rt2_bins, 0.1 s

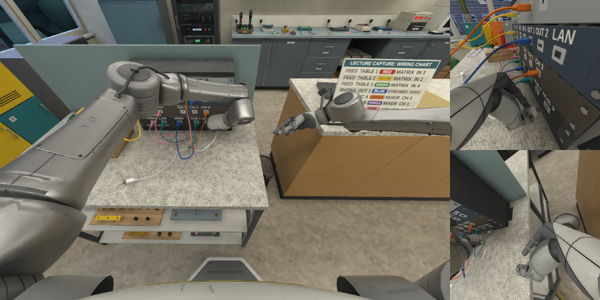R 606 -221 997, -30 85 -43, 81 -1 -58, 11, tips 15 31 134, 17 70 135, 7 47 80, -11 43 71. L 717 41 929, 52 0 -86, -1 -100 0, 5, tips 16 -33 135, 18 -59 136, 7 -49 67, -11 -47 59. Base. Head 0 48. Camera 136 -3 1410, 67 0 -75, 0 -100 0

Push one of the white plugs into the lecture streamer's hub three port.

0 128 128 128 128 128 128 226 128 128 128 128 128 128 128 128 128 128 128 128 128 128 128 128 128 128 255 128 128 128 128 128 128 128 128 128 128 129 128 128 128 128 128 128
